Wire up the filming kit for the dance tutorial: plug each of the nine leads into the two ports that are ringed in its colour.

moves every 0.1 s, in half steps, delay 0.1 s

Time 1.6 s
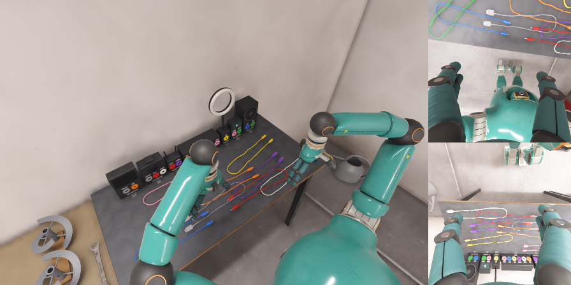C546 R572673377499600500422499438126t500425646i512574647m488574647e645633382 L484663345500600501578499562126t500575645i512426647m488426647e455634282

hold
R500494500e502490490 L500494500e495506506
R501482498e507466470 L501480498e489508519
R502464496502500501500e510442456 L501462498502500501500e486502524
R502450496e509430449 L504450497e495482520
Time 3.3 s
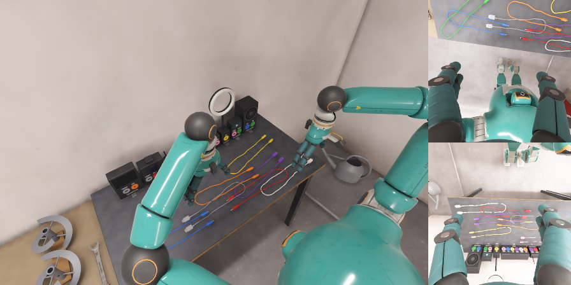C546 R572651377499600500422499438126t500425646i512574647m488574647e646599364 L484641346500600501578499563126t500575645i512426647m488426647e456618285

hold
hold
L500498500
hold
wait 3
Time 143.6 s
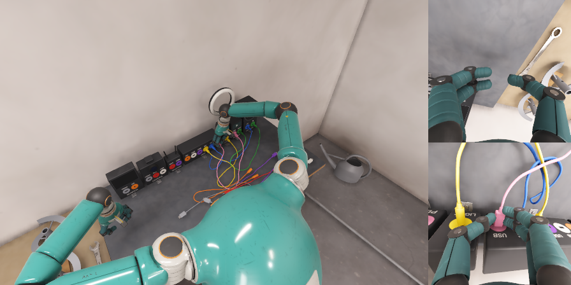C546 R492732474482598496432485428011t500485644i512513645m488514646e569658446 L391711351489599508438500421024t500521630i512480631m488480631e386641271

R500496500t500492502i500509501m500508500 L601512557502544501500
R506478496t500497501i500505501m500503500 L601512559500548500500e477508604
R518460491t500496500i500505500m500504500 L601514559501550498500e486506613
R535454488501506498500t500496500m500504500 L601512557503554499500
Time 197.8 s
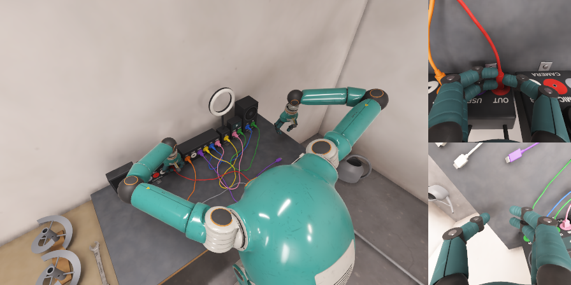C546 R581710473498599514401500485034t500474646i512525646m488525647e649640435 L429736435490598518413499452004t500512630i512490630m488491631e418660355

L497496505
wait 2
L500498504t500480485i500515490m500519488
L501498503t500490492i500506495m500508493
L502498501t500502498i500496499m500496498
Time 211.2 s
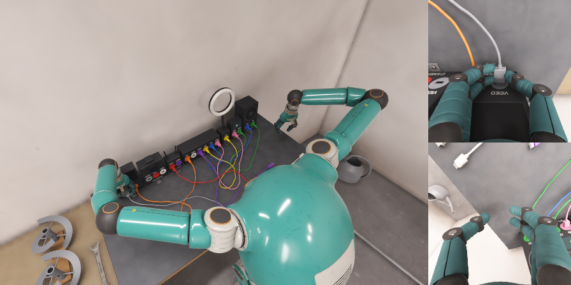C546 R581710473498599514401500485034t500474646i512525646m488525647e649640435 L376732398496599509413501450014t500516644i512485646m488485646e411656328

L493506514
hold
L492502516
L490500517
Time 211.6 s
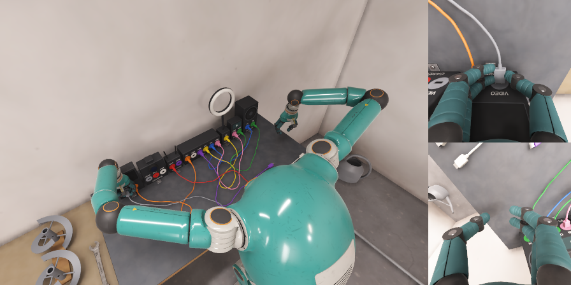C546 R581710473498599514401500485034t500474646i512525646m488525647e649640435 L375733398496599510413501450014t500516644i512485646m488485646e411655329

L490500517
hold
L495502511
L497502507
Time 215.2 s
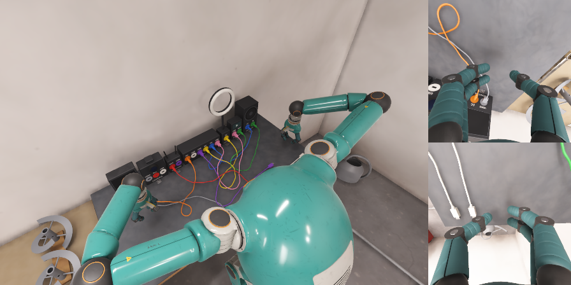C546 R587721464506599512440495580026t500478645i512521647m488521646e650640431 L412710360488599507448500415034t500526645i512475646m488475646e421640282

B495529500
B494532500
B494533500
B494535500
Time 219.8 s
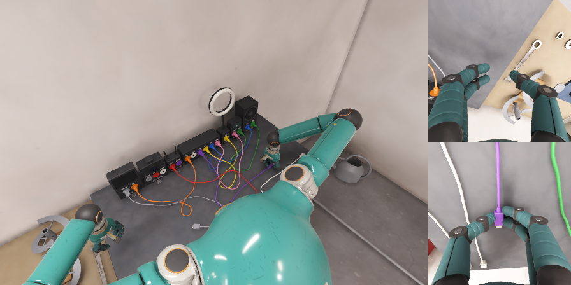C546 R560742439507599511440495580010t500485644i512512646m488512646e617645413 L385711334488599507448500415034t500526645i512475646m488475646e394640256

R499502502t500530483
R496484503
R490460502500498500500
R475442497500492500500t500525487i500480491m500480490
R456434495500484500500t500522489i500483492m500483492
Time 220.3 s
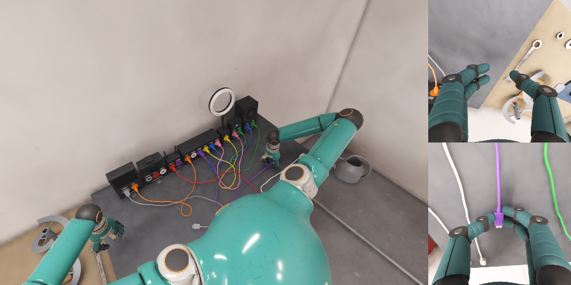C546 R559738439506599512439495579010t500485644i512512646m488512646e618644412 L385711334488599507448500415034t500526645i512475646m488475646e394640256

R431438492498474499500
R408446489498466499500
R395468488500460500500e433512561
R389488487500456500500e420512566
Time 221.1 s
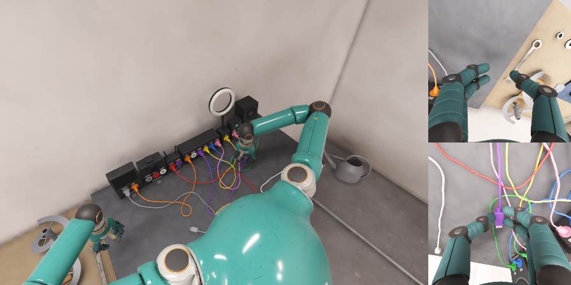C546 R521723434500599513407496537010t500485644i512513646m488512646e593647431 L385711334488599507448500415034t500526645i512475646m488475646e394640256

R387502486500446500500
R385500486500446500500
R387500486500448500500e398508514
R389500487502450501500
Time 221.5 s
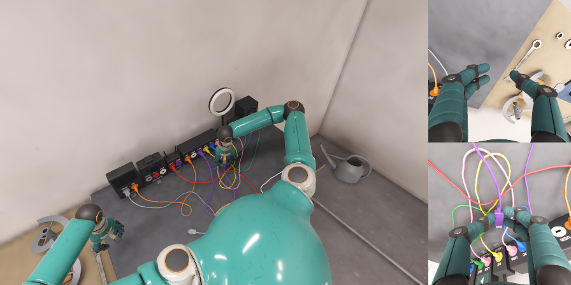C546 R495723431496599512400497497010t500485644i512513646m488512646e569651438 L385711334488599507448500415034t500526645i512475646m488475646e394640256

R389500487502452501500
R387500486502456501500t500524488i500480491m500480491
R387504486502460501500t500527485i500477489m500477489
R391510488502464501500t500530483i500475487m500475487
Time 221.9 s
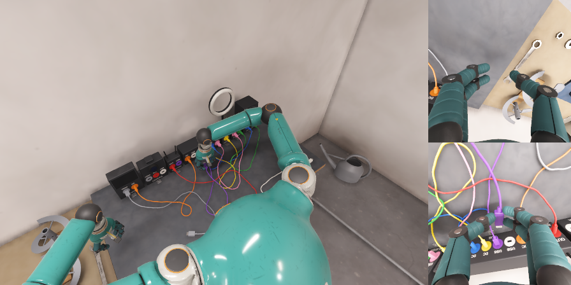C546 R471723428493599510407497462010t500485644i512513646m488512646e547654438 L385711334488599507448500415034t500526645i512475646m488475646e394640256

R403518494502470501500e414516475
R422522501502478501500
R449520509
R473516516t500527485i500477489m500477488
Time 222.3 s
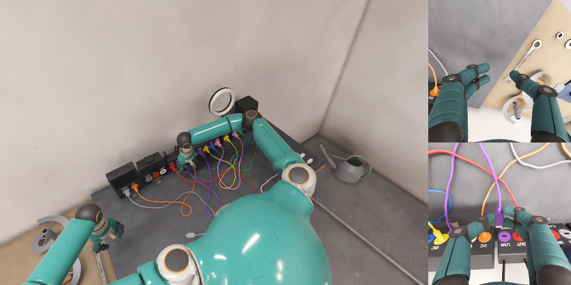C546 R449726426491599509418498442010t500485644i512513646m488512646e528658433 L385711334488599507448500415034t500526645i512475646m488475646e394640256

R489508515t500522489i500481491m500481491
R497502507t500521490i500482492m500482492
R499500502
hold
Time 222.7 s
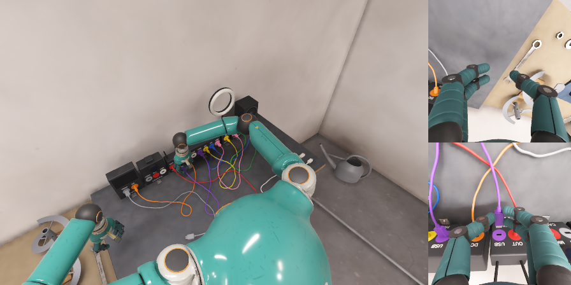C546 R445729428490599509419497442010t500485644i512513646m488512646e524660431 L385711334488599507448500415034t500526645i512475646m488475646e394640256

hold
hold
hold
hold
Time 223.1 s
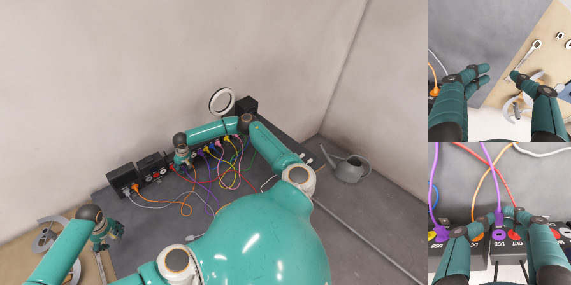C546 R445729428490599509419497442011t500485645i512513646m488512646e524660431 L385711334488599507448500415034t500526645i512475646m488475646e394640256

hold
hold
R494502513496496503500
R488504525495494506500
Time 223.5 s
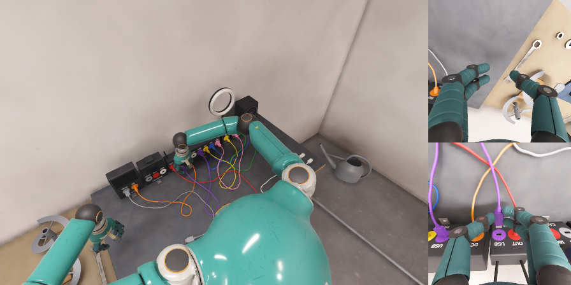C546 R445729428490599509419497442011t500485645i512513646m488512646e525660431 L385711334488599507448500415034t500526645i512475646m488475646e394640256

R487506527495496506500
R487508523496498503500
R488512516
R492514512
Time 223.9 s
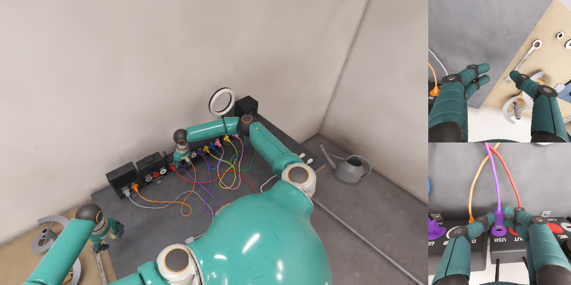C546 R443730433487599505421492439011t500485645i512513646m488512646e525662431 L385711334488599507448500415034t500526645i512475646m488475646e394640256

R493510510
R493506510
R493502510
R494502508
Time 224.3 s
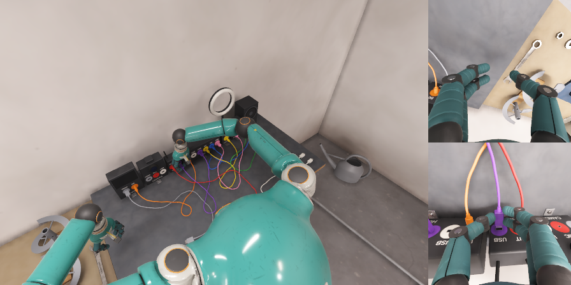C546 R441732436486599505421492439011t500485645i512513646m488512646e523664431 L385711334488599507448500415034t500526645i512475646m488475646e394640256

R494500508
R493500510
R492500512t500524488i500480491m500480491
R493500514t500527486i500477489m500478489
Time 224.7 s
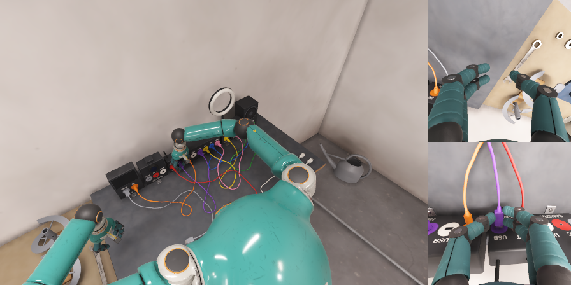C546 R440732437487599504421492439011t500485645i512513646m488512646e521665430 L385711334488599507448500415034t500526645i512475646m488475646e394640256

R494500513501500503500t500530483i500475487m500475487
hold
hold
R491500518t500533480i500472485m500473485
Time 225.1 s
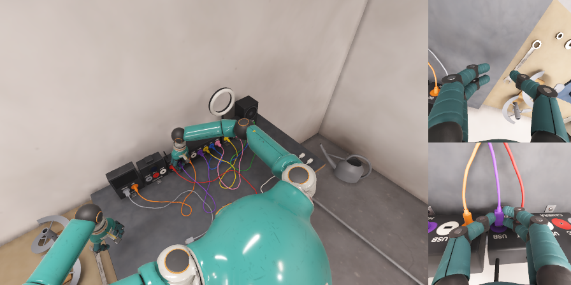C546 R439732437486599504421491439010t500485644i512513646m488512646e521665430 L386711334488599507448500415034t500526645i512475646m488475646e394640256

R488500521m500472485
R490500517i500471485
Rt500534479i500472485
R496500509
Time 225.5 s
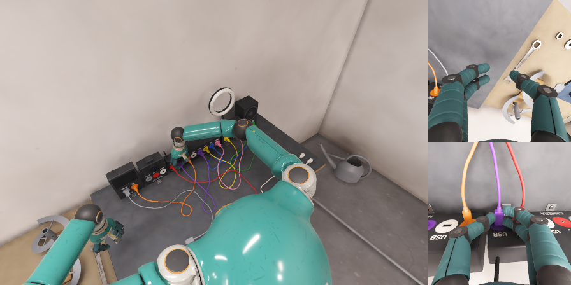C546 R439732438486599504421491439010t500485644i512513646m488512646e520665429 L386710334488599507448500415034t500526645i512475646m488475646e394640256

R500500504
hold
hold
hold
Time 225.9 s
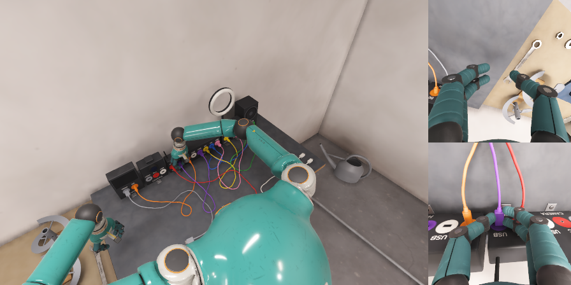C546 R439732438486599504421491439010t500486644i512513646m488512646e521665430 L385711334488599507448500415034t500526645i512475646m488475646e394640256

Lt500502501i500497501m500497501
Lt500514504i500486503m500486503
Lt500531505i500472504m500472504
Lt500538501i500459500m500459500
Lt500534497i500463497m500463497
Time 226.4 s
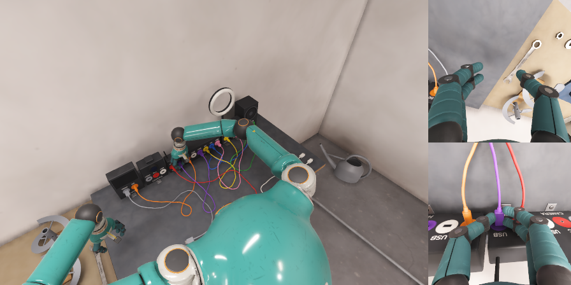C546 R439732438486599504421491439010t500486644i512513646m488512646e521665430 L385711334488599507448500415071t500546650i512457650m488457651e394640256

Lt500522495
Lt500512496
Lt500505498
hold
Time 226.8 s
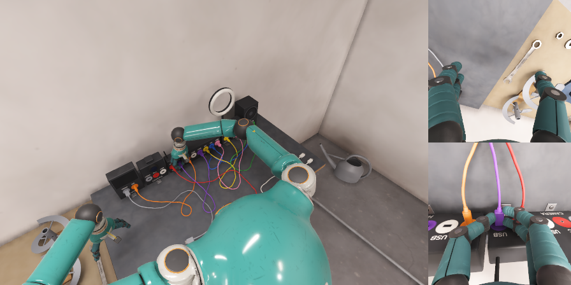C546 R439732438486599504421491439010t500486644i512513646m488512646e521665430 L385711334488599507448500415126t500574646i512427647m488427647e394640256

hold
R499500502t500518492i500485494m500485494 L515502505500498500500t500489500i500508500m500508500
R502500501t500499500i500499500m500499500 L532506511500496500500t500487500i500512500m500512500
Rt500499500i500501500m500501500 L548508516500494500500t500488500i500511500
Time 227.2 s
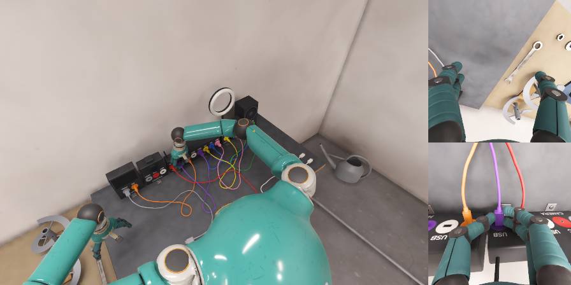C546 R439732438486599504421491439011t500485644i512513646m488512646e521665430 L388711335488599507449500414121t500569646i512431647m488431647e394640256

Rt500498500i500502500m500502500 L558508518500492500500t500492499i500510499m500510499
Rt500497500i500503500m500503500 L567510523499488502500t500494500i500511500m500510500
R502498501i500503500 L570512529499486502500t500495500i500511500m500511500
R506482496m500502499e505482504 L570512535500486500500t500494500i500512500m500512500
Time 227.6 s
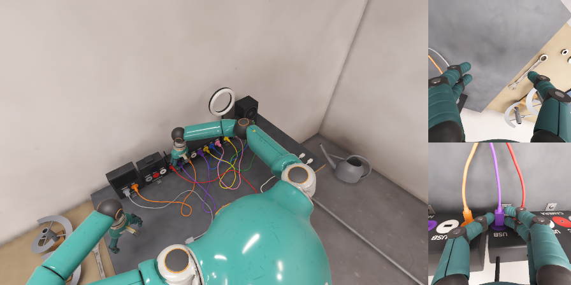C546 R439732438486599505421491439017t500482645i512516647m488516647e521665430 L401713339487599506455500411096t500558646i512445647m488444647e390641263

R515462492i500504500m500504500 L567512541500484500500t500494500i500511497m500511498
R532456493500502500500t500495500i500507500m500508500 L570512544499482502500t500493500i500511493m500511494
R552460498498504499500t500494500m500508500 L573512548501480503500t500492500i500512487m500512488e485508612
R581472503499508497500i500505500 L578512546502480501500t500491498i500512487m500513486
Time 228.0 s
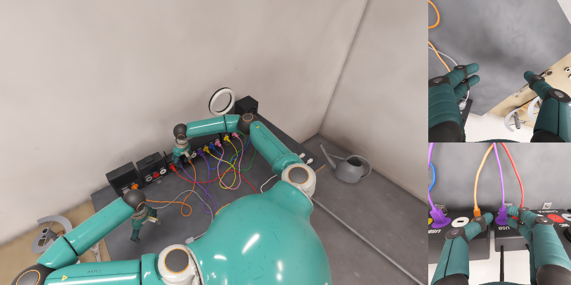C546 R444724437486599505420492440026t500478645i512521647m488521647e525660432 L417716349486599505467500406074t500551646i512460642m488459643e384644282

R601482506501510498500 L581512538500480500500t500491494i500511490m500511489
R614488507501514498500t500498501 L587512532500480500500t500491491i500511495m500510494
R617486509501516498500e610474516 L588512528501478503500t500490487i500510498m500509498
R622486509499518497500e608470507 L592512521501478503500t500489489i500505500m500505500
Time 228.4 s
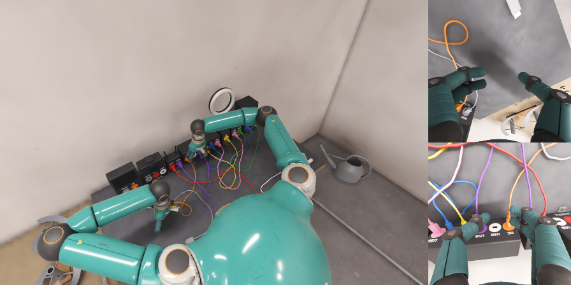C546 R467720439487599508415493447034t500474645i512525647m488525646e545656438 L435719357485599503481500402049t500539639i512473631m488473631e384647308

R622486509500520496500 L592512512502478501500t500491493i500505500m500505500
R620484508502520496500 L589512504502478501500t500493497m500504500
R620484508502520496500 L585514498500478500500t500494499e557506595
R622484509500520496500 L582514504500478500500t500495500e564506590
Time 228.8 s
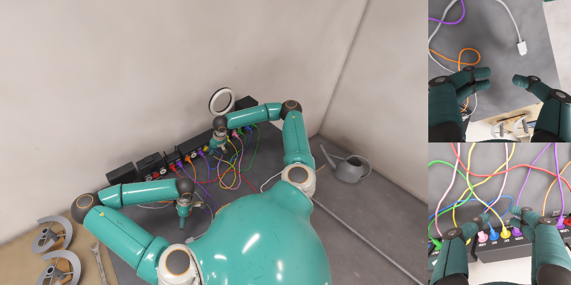C546 R493717441490599511408495460034t500474646i512525647m488525646e570650438 L455722359484599501498500400032t500528629i512479631m488479631e393650333

R620486508500518496500 L581512512500480500500t500496500
R622486509500518496500 L583512521500480500500t500493498i500504498m500504498
R619486510502518496500 L581512525502480501500t500499500i500501500m500501500
R619486510502516496500 L582514528500482500500t500495497i500505498m500505498
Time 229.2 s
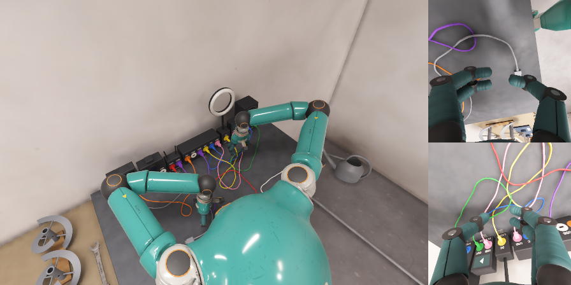C546 R520714443494599513404498474034t500474646i512525647m488525646e594646430 L474724363484599498513500401023t500522629i512481630m488481630e408652352

R615486510499514497500 L582514528500484500500t500500501i500498501m500498501
R602486508499512497500 L580514527502484501500
R585488507501508498500 L577516525502486501500
R560492504 L569518524500490500500
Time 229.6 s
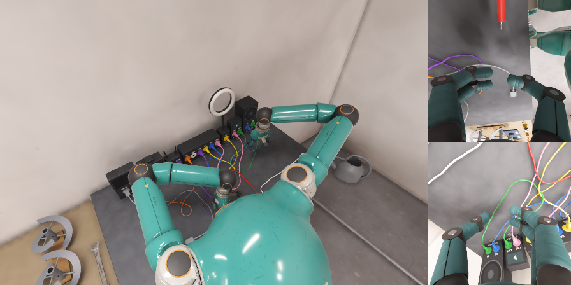C546 R544711445497599513401499483034t500474646i512525647m488525646e613642415 L492727368483598496526500403023t500521629i512481630m488481630e426655365

R539496503 L561518520500492500500
R519498502 L550516517501494498500
L542514513501496498500
L531512510
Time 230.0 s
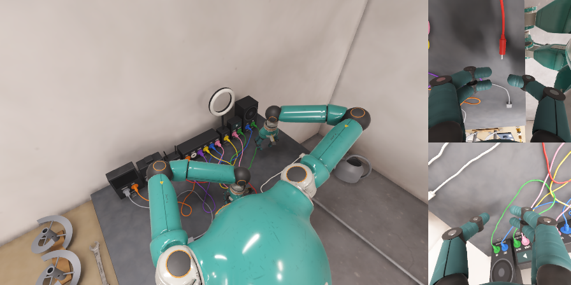C546 R551710446497599514401500484034t500474646i512525647m488525646e620640408 L504731372484598494531500405024t500521629i512480631m488480630e439659371

L521508508
L511504505
L504502502
hold
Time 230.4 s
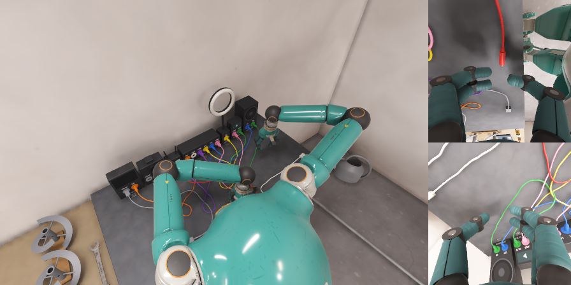C546 R551710446497599514401500484034t500474646i512525647m488525646e620640408 L508733374484598494532500405024t500521629i512480631m488480630e444661372

hold
L500500500
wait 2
L511518501500498500500
L518536500500496500500
L518544500500496500500
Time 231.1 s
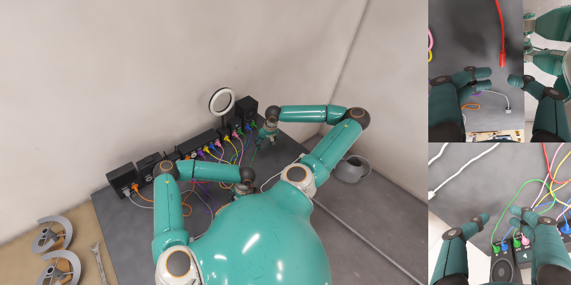C546 R551710446497599514401500484034t500474646i512525647m488525646e619640408 L509734374484599494532500405024t500521629i512480631m488480630e445662372

L511544501502496501500e519518502
L504536500
L502528501t500495500i500504500m500504500
L500522500i500505500m500505500
